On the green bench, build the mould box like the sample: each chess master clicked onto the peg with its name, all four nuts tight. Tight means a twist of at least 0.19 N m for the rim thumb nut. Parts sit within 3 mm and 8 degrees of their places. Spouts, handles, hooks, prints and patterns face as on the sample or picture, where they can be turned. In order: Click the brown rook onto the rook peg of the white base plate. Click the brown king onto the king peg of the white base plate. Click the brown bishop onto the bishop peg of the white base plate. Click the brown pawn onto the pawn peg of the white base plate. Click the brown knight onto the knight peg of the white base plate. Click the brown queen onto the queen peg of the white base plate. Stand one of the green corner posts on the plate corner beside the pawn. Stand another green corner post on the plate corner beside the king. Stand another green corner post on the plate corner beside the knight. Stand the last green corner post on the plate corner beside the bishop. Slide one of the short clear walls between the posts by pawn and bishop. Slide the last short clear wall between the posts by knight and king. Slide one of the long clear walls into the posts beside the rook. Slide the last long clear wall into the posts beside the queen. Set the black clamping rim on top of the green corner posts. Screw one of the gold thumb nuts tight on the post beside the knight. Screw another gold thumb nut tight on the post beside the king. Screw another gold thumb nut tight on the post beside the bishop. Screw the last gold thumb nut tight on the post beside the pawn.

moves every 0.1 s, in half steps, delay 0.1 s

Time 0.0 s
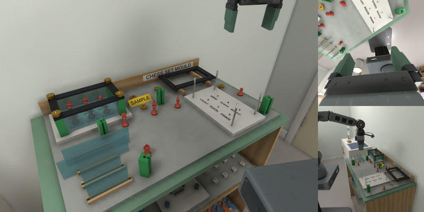C535 R558533383501600500599499514094e590464306

hold
B502500505
B507500517
B514500534
B520501550
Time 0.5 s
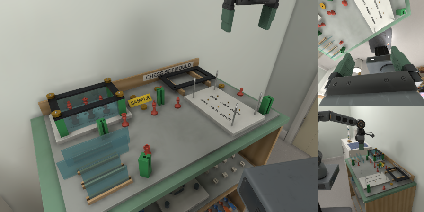C535 R553533384501600500598500518094e588464309

R497500501 B524501561
B527502566
R498500499 B528502567
B527502565
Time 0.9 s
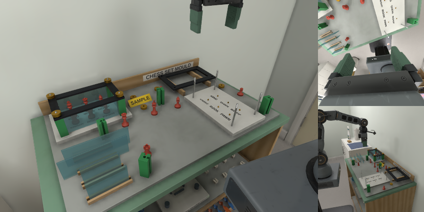C535 R530533384501600500593499537094e580464317

B524501556
B520501545
R502500501 B514501532
B506500516
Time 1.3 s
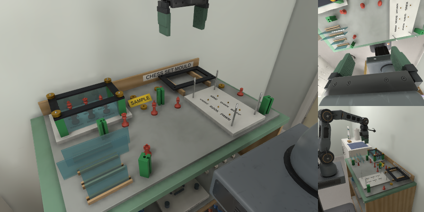C535 R513533381501600500586499550094e572464323

R503500499
R504498500
hold
hold
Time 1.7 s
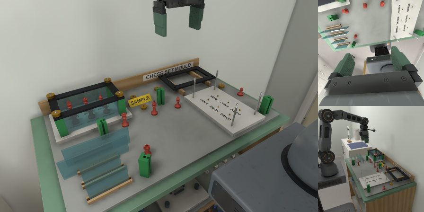C535 R513533381501600500586499551094e572464323

hold
R487502483500500500460
R472506462500500500460
R457514441500500500460
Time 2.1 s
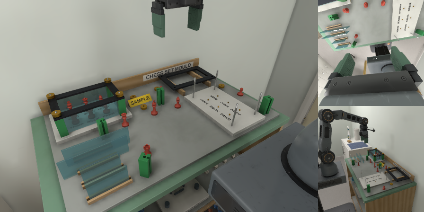C535 R510533377501600500586499551094e572464322

R449528431
R446546432499500502460
R450562436499500502460
R458576446
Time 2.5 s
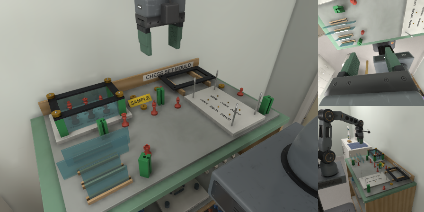C535 R499543363501600500586499551058e568465321

R466588456
R474594465
R479598473
R484602481
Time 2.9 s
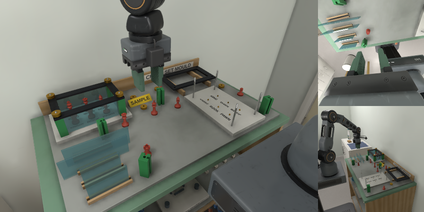C535 R492563355501600500586499551036e558468324

R488602485
R494600491
R494594494
R497576498
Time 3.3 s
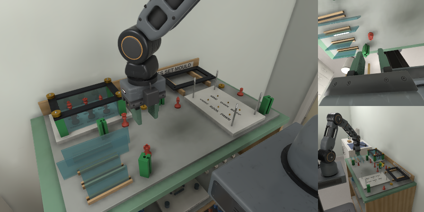C535 R491585352500600500586500551036e545474328

R498554499
R500528500
hold
hold
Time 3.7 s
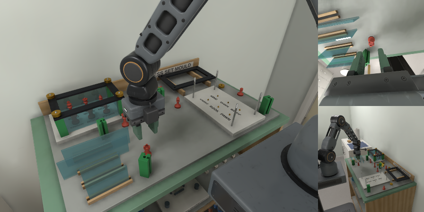C535 R490592352500600500586500551036e541477330

hold
R503548499
R503590499
R502578501
R500540500
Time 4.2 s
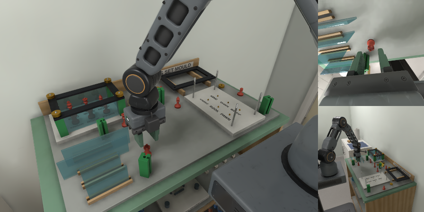C535 R491605352501600500586500551036e533484333

R501522498
R500520500
R500512500
hold
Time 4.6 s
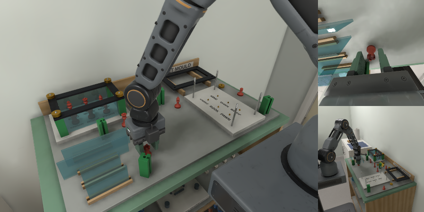C535 R491610352500600500586500551036e531487334

R500500500
hold
R500500500500500500464
hold
hold
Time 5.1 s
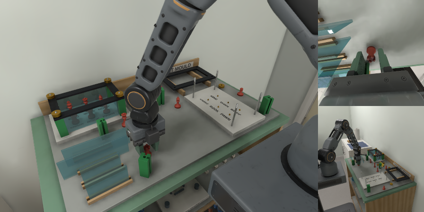C535 R491610352500600500586500551036e531487334

hold
hold
hold
R502496501
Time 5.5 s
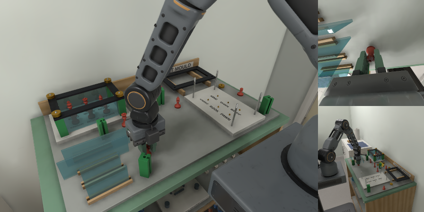C535 R491610352500600500586500551019e531487334

R503478502
R507458507500498500500
R527444521500492500500
R547440538500488500500
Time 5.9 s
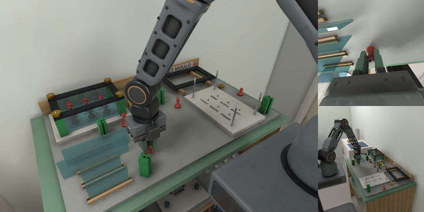C535 R492604353500600500585500552019e537481333

R562448552500488500500
R571462560500486500500
R576474563501484498500
R578482564501484498500
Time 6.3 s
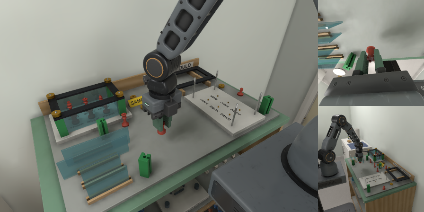C535 R506593364499600500579501561019e550474336

R577488566501484498500
R579492567501484498500
R579496567501484498500
R580498568501484498500
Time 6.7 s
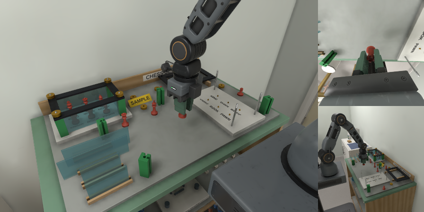C535 R523591379500600499571501570019e559472341

R580502568501484498500
R579504567502484501500
R579508567502484501500
R579514567501486498500
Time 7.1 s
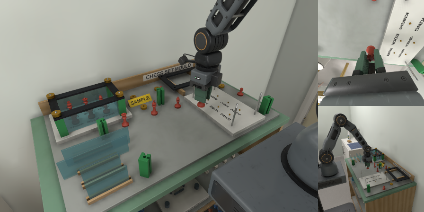C535 R541591393499600500562501578019e566473348

R573526564501486498500
R564536556501486498500
R544542539501490498500
R522540521501494498500
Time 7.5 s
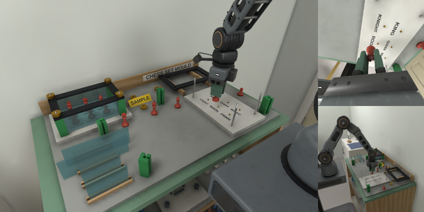C535 R556597405499600499554501584019e570479358

R508526510
hold
hold
hold
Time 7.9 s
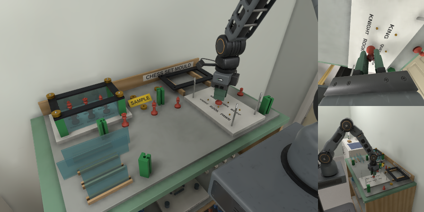C535 R558601407500600500552500585019e570481360

R499508497
R500514496
R500516496
R500512500
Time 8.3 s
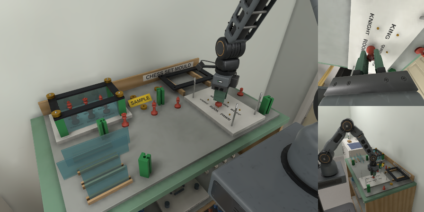C535 R558604406500600500553500585019e570482362

R500510500
R500512500
R499514502
R499518502
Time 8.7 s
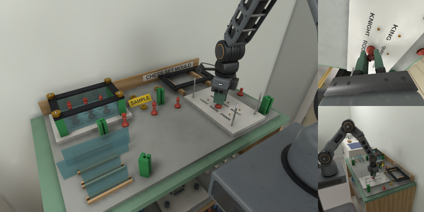C535 R558605406500600500553500585019e569483363

R499524502
R499530502
R499532502
hold
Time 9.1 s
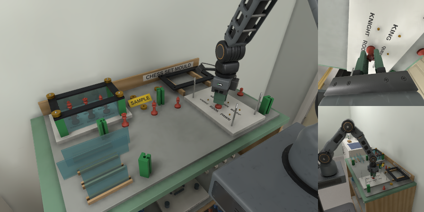C535 R558605406500600500553500585019e569483363

hold
R500522500
R500512500
R500504500
R500498500
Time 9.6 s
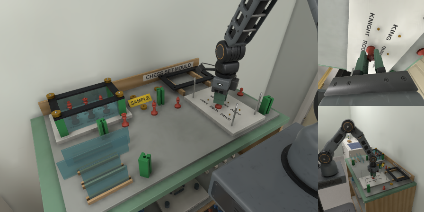C535 R558605406500600500552500585019e569483362

hold
R498496499
hold
hold
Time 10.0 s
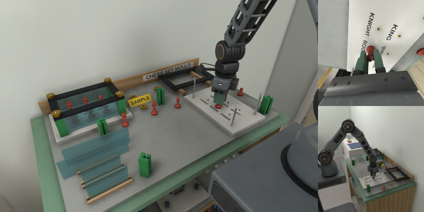C535 R558605406500600500552500585019e569483362

R500496500499500502515
hold
hold
hold
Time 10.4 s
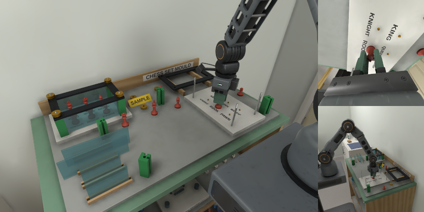C535 R558605406500600500552500585026e570482362

hold
hold
R499488497
R499466497
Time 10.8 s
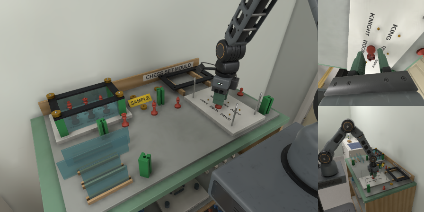C535 R558604406499600500552501585034e570482361

R478448498500508500500
R444444496500522500500
R414454494500532500500
R400470495500536500500
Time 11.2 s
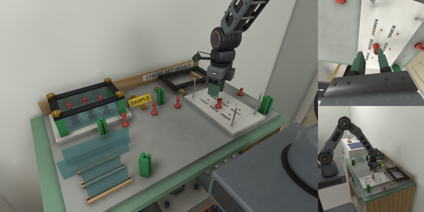C535 R547593405500600500564500577034e567477354

R394484496498538499500
R393492495497538501500
R391496494499538502500
R393498495501540503500
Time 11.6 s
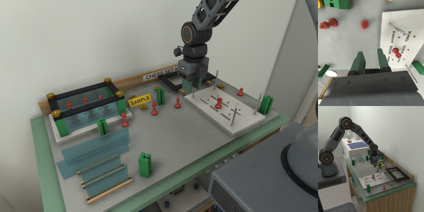C535 R524590404500600500583500555034e556480353

R394500494499538502500
R395500495499538502500
R409500496499534502500
R429500497500524500500
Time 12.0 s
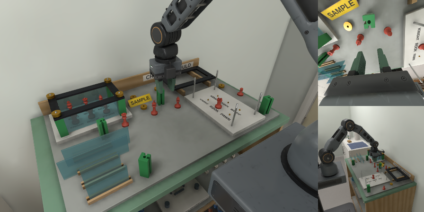C535 R501590404500600500595500530034e546486354

R457500497500514500500
R482500498
R497500501501502503500
hold
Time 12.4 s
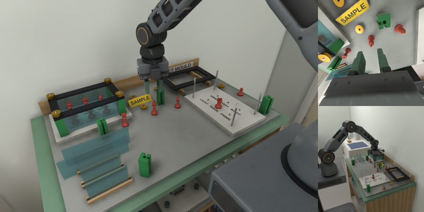C535 R496590403500600500597500523034e543489354

hold
R502506501500508500500
R503514499500516500500
R501524498500524500500
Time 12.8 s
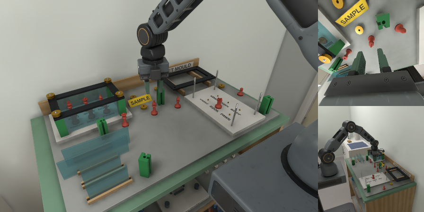C535 R496592403499600500598501517034e542489354

R500528500500530500500
R500526500500526500500
R500520500500518500500
R500522500500510500500
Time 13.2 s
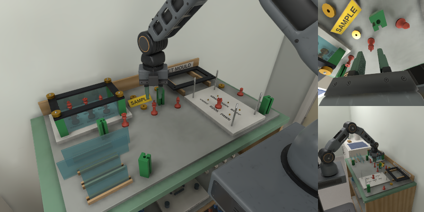C535 R496597403500600500600500499034e541492356

R500528500
R500532500
R500534500
R499532502
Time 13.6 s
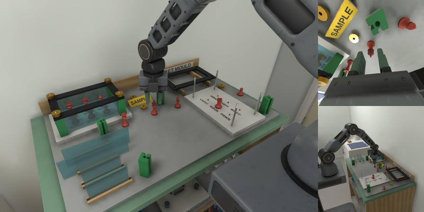C535 R496604403500600500600500497034e539495358

R500528500
R500516500
hold
hold
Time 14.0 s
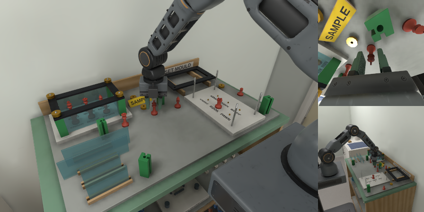C535 R496608403500600500600500497034e538498359

R500500500500500500467
hold
hold
hold
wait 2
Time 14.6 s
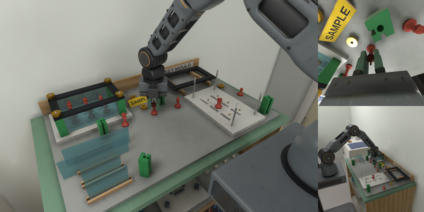C535 R496608403500600500600500497016e538498359

R500496500
R502478501
R504454500500498500500
R511426502500496500500
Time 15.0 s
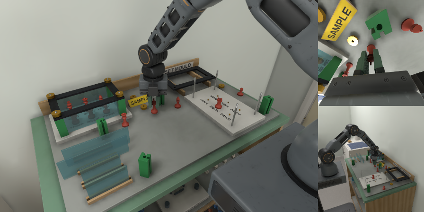C535 R496603403499600500600501498016e539495357

R520410505500492500500
R537408513500486500500
R554418519498482499500
R574440524498476499500
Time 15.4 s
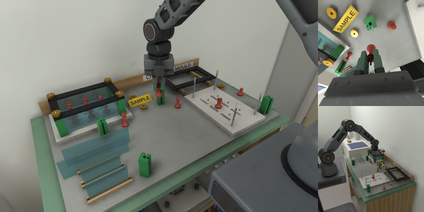C535 R504584406499600500600501508016e549484353

R589462531500470500500
R597482533501466498500
R598496535501466498500
R598502535501466498500
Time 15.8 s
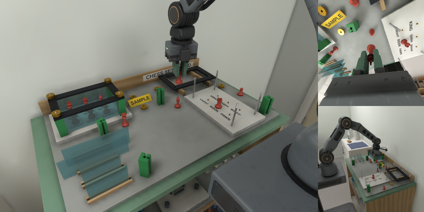C535 R524578412499600500595501532016e559478353

R600500536501466498500
R600500536501466498500
R598504535500466500500
R594520534500466500500
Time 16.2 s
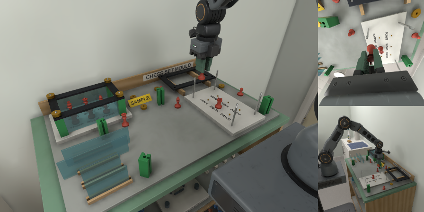C535 R546579420499600500584501555016e568477355

R586542532501470498500
R564566523501478498500
R540580515501484498500
R521574508
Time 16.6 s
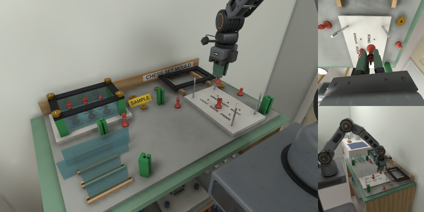C535 R561592425499600499572501569016e573483364

R508556502
R500528500502498501500
hold
R500500500500500500500
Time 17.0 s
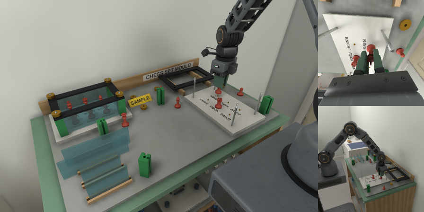C535 R562599425499600500571500570016e573487368

hold
hold
R500506500499500502500
R500514500
R500516500497500501500
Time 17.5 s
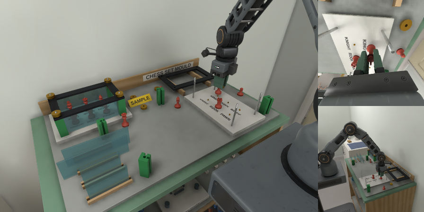C535 R562601425499600500571501570016e573488369

R499514502
R499510502
R500510500
R500514500
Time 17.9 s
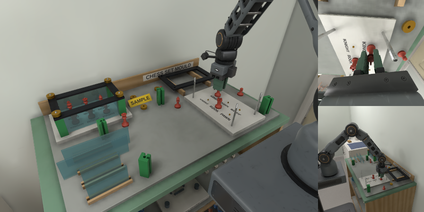C535 R562603425499600498571502570016e572490370

R500516500
R500522500
R499528502
hold
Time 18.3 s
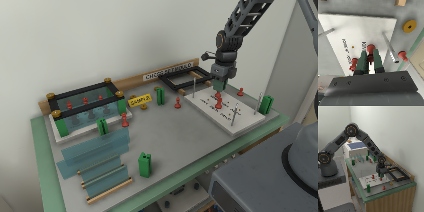C535 R562604425499600499571502570016e572490371

hold
R500518500
R500510500
R500502500
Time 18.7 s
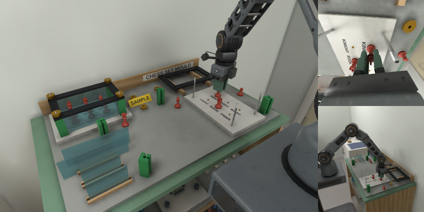C535 R562604425499600499571502570016e572490370

R500498500
R500496500
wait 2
R500496500499500502515
hold
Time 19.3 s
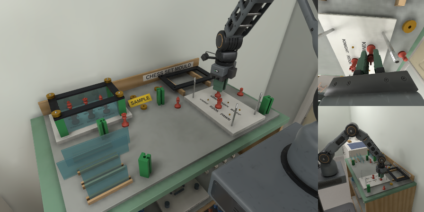C535 R562604425499600499571502570016e573490370

hold
hold
hold
hold
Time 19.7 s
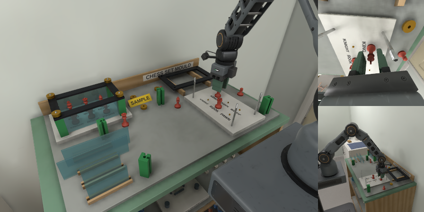C535 R562603425498600499571502570031e573489370

R500490500
R500468500
R492444498
R481424493
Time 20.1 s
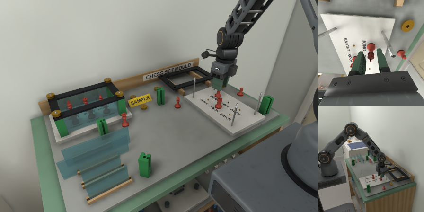C535 R562598425498600499571502570031e573486367

R459430487
R428454479501500498500
R408478474
R400492472
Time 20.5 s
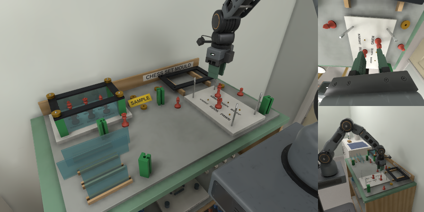C535 R550586422499600499571501570031e568480359

R402500473
R402502473500500500500
R408512474
R422532478500500500500
